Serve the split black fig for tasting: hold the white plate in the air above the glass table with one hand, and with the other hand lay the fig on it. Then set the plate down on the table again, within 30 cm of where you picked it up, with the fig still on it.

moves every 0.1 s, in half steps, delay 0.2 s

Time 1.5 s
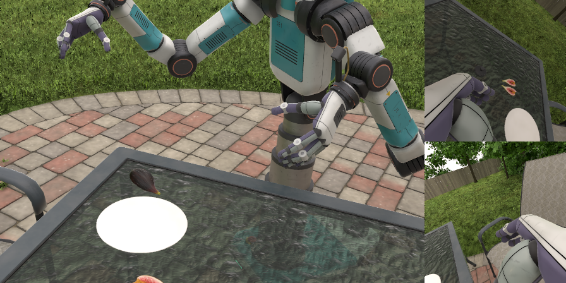C529 R425617574530556423407500463093t515490622i521603619m504605623r487605619l472601598e484648651 L543621476411543515495457590093t515510622i521397619m504395623r487394619l472399598e632652520

hold
Le516488498
Le539468496
Le552456494
L501498501e554450495
Le551448495
R501498501 Le545448496
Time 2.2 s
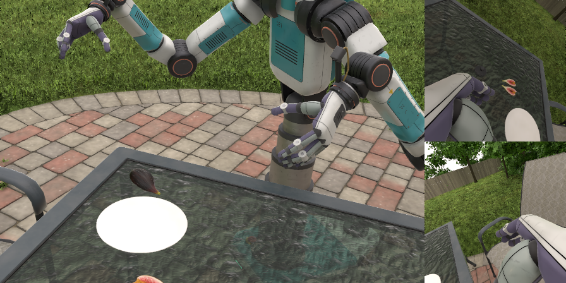C529 R425617574530556423407500463093t515490622i521603619m504605623r487605619l472601598e484648651 L543622476411543515495457590093t515510622i521397619m504395623r487394619l472399598e639646520

Le542446496
Le538446494
Le523466496
hold
hold
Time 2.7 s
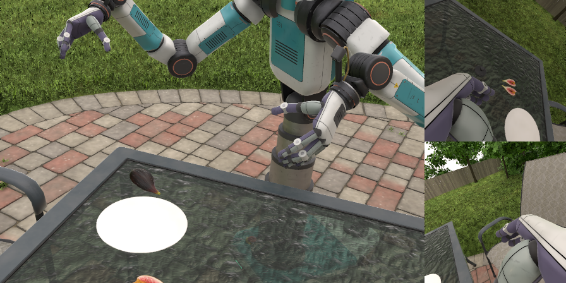C529 R425617574530556423407500463093t515490622i521603619m504605623r487605619l472601598e485648651 L543621477411543515495457590093t515510622i521397619m504395623r487394619l472399598e651631518

hold
Le492516503
Le476538505
Le465552505
Le458554504
Le455554504
